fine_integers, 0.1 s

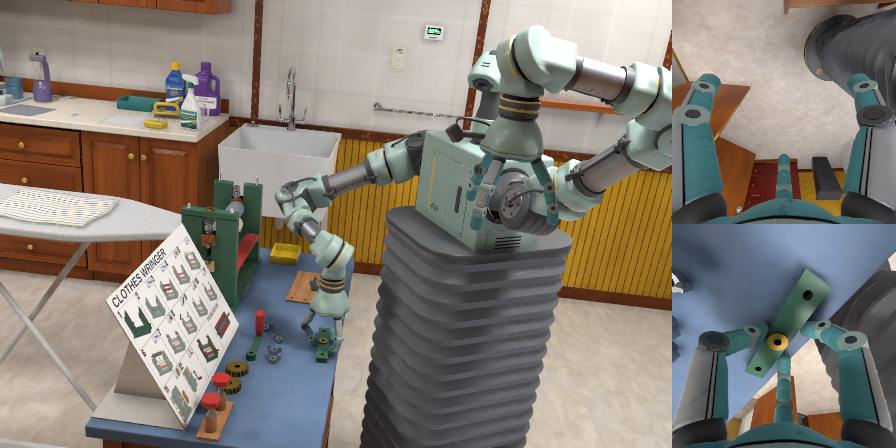R 341 -65 15, 0 0 -100, -92 39 0, 43, tips 0 -29 147, 26 15 147, -26 15 147. L 271 410 528, 0 0 -100, 0 -100 0, 142, tips 0 82 147, 71 -41 147, -71 -41 147. Base. Camera 898 1199 840, -38 -86 -35, -92 37 9
34097,-6460,1484,17310,-26189,8,4318,0,-2923,14696,2589,1486,14661,-2571,1486,14651,27060,40984,52764,31393,0,-27,14210,0,8200,14657,7109,-4104,14653,-7110,-4104,14653,0,0,0

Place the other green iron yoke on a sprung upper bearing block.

34005,-6537,1223,17268,-26170,41,2837,0,-3023,14696,1589,886,14661,-1571,886,14651,27100,40970,52769,31397,1,-37,14210,0,8201,14657,7110,-4105,14652,-7110,-4104,14652,0,-5,1
